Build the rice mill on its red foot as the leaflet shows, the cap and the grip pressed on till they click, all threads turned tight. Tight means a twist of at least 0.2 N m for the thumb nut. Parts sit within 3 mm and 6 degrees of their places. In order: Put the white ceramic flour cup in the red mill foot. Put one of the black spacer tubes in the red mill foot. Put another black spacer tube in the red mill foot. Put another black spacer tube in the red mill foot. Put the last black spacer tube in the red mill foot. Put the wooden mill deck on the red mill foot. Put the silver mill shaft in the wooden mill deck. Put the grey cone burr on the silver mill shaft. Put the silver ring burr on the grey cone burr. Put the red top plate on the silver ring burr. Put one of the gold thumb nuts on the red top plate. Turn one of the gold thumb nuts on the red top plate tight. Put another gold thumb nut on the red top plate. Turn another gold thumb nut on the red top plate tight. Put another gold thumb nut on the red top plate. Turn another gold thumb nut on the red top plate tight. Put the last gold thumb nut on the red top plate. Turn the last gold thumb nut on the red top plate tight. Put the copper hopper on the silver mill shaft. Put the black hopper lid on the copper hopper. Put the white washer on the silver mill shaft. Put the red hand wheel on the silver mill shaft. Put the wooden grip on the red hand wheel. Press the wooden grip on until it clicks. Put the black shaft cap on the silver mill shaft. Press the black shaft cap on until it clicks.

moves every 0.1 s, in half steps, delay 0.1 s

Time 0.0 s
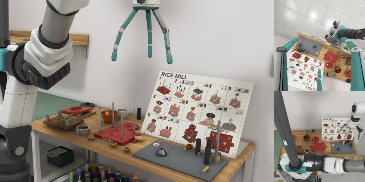C513 R505524475500600500426500568175t500404700i583548700m417548700e468471396

R496498500
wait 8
R496496500
R496486500t500506500i495497500m505497500
R496476500t500512500i490494500m510494500
R496476500t500511500i490494500m510494500
Rt500511500i491495500m509495500
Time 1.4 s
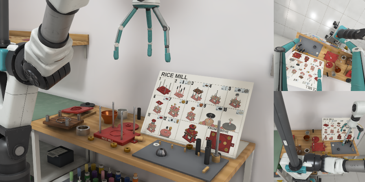C513 R505522475500600500426500568156t500415700i573542700m427542700e467470397

Rt500511500i490495500m510495500
Rt500511500i491495500m509495500
Rt500511500i491495500m509495500
Rt500511500i491494500m509494500
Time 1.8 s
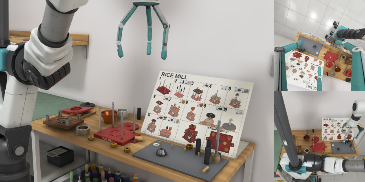C513 R505521475500600500426500568128t500430700i561536700m439536700e467470397

Rt500511500i491494500m509494500
Rt500511500i490494500m510494500
R494496500t500511500i490495500m510495500
Rt500511500i490495500m510495500
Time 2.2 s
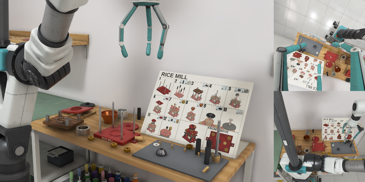C513 R505521475500600500426500568098t500446700i549528700m451528700e467470397

Rt500512500i490494500m510494500
R496496500t500511500i490494500m510494500
Rt500503499i496498499m504498499
Rt500508498i490494498m510494498
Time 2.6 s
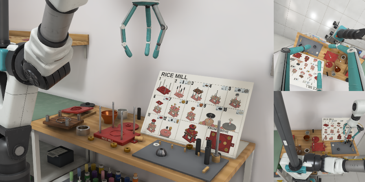C513 R505521475500600500426500568072t500459700i537521700m463521700e467469397

Rt500501500i499500500m501500500
Rt500506500i494496500m506496500
Rt500498501i502501501m498501501 B499500502
B498501505
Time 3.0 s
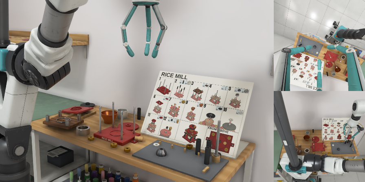C513 R505521475500600500426500568061t500463699i532518699m468518699e467469397

B496502507
B495502509
B494502511
B493503512
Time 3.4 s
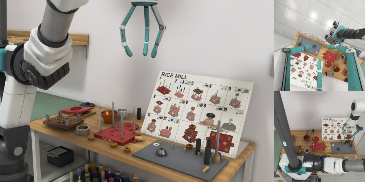C513 R503521477500600500425500566066t500460700i534520700m466520700e467469398

B492503514
B492503516
B491503517
B491504517
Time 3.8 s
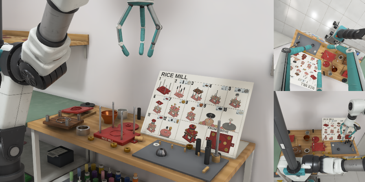C513 R501521480500600500422500562066t500460700i534520700m466520700e468469400

B490504517
B491504518
B491503518
B491503517
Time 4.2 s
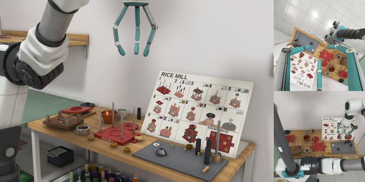C513 R497521484500600500419500558066t500460700i534520700m466520700e469469402

B491503516
B492503515
B493503513
B493503511
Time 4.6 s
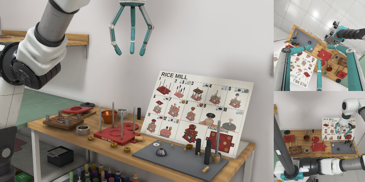C513 R494521487500600500416500555066t500460700i534520700m466520700e469469404

B494502510
B496502508
B498501506
B499501503
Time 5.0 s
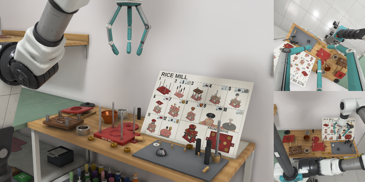C513 R492521489500600500415500552066t500460700i534520700m466520700e469469405

hold
hold
hold
hold
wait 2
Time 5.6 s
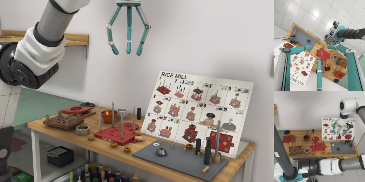C513 R492521489500600500415500552066t500460700i534520700m466520700e469469405

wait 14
R498500498
R504502496502500502500
R510506494506502504500
R517510489510502505500
R523518487512504507500e533560470
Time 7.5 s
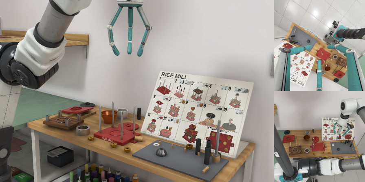C513 R493522489498600502415497553066t500460700i534520700m466520700e471472404

R529524487514504509500e542574468
R536532490517502513500e551586469
R540540494519502515500e555596473
R540550500519500517500e559606479
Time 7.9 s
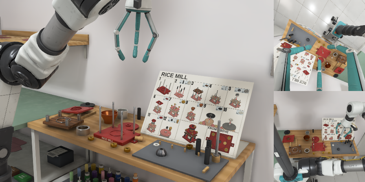C513 R499527487491599512417486554066t500460700i534520700m466520700e478484399

R539558510519498517500e566616489
R537564524519494517500e572622502
R534568538519492517500e577626518
R529572555517488517500e580624534
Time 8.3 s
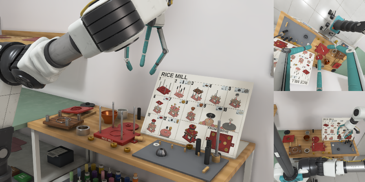C513 R505537491481596522418472549066t500460700i534520700m466520700e489503398

R522572571515484517500e583622554
R512570589513480515500e582610572
R501566606509476512500e583600590
R490558621506474508500
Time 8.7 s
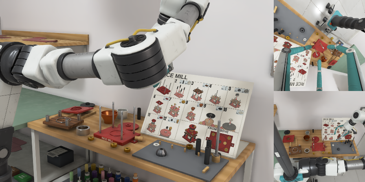C513 R507549504469591527417461539066t500460700i534520700m466520700e503522409

R478550629504470502500
R469540636502468498500
R459530638500466494500e557534645
R453520641500466490500e543496638
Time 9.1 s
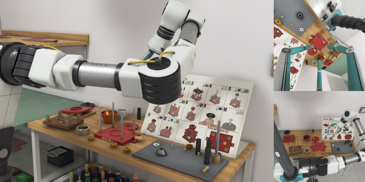C513 R504557525464591522412459523066t500460700i534520700m466520700e514534433

R447510637497464484500e533468637
R443502635495464480500e525456643
R444500623495466476500e515454637
R448498613493468474500e505448632
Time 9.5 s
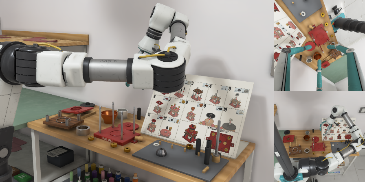C513 R496559546469594513405468506066t500460700i534520700m466520700e519528456

R451492601495470472500e496442620
R454490588495472472500e489440609
R460490578495474472500e485442593
R465488566495478472500e480444581
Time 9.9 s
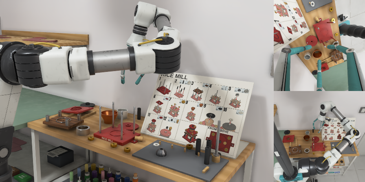C513 R489558561482598505402482491066t500460700i534520700m466520700e518519476

R471486556495482474500e479446567
R476486545495484476500e479452557
R482486537497488480500e480458545
R485490527497490484500e484466533
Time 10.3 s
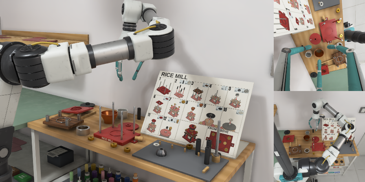C513 R486556569495600501402495481066t500460700i534520700m466520700e514510487

R489492517
R492494508500496494500
hold
R498498500500500498500
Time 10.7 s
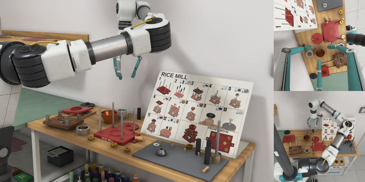C513 R486556571499600500402499479066t500460700i534520700m466520700e512507490

hold
hold
R495514514500494498500
R494534532502488498500
R491562555502480496500
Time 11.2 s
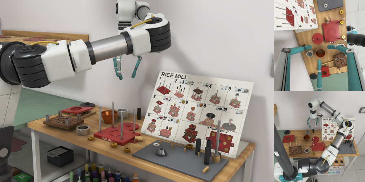C513 R486558573500600500403500476066t500460700i534520700m466520700e512507491

R489582571502476496500
R490594581502470494500
R488600585502470494500
R488602587502468494500
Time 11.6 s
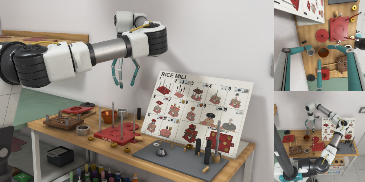C513 R485572585503600501407503462066t500460700i534520700m466520700e510513501

R488602587504468494500
R490600587504470494500
R490596583504474494500
R491580569
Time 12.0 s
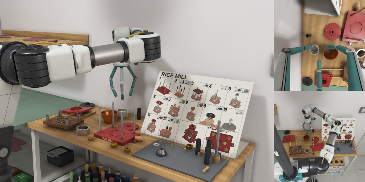C513 R484589599505600502415505447066t500460700i534520700m466520700e505520512

R493560552
R493534530
R497516514
hold
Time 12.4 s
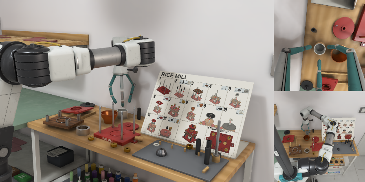C513 R483597606506600503417507444066t500460700i534520700m466520700e502524518

hold
hold
R496510498502500502500
R496526498504498502500
R496544498504498504500
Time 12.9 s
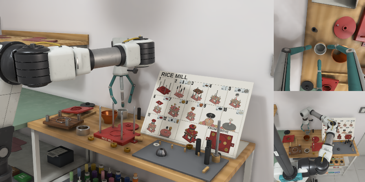C513 R483598606506600504417507444066t500460700i534520700m466520700e502525517

R496552498
R496550498502500502500
R496540498
R496526498
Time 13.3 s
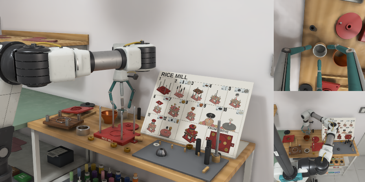C513 R483606606504600505417507444066t500460700i534520700m466520700e503529516

hold
hold
Rt500503500i498499500m502499500
Rt500505500i496497500m504497500
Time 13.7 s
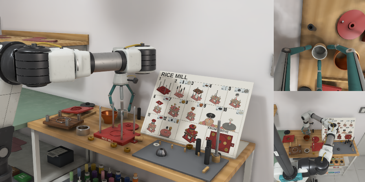C513 R483609606504600506417507444066t500460700i534520700m466520700e503530516

Rt500505500i496497500m504497500
Rt500505500i496498500m504498500
Rt500505500i495498500m505498500
Rt500505500i495498500m505498500
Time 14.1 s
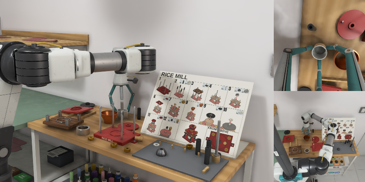C513 R483609606504600506417507444055t500467700i530517700m470517700e503530516

Rt500499500i500499500m505497500
Rt500504499i495496499m505497499
Rt500510498i488492497m511494497
Rt500516496i480490495m516491495
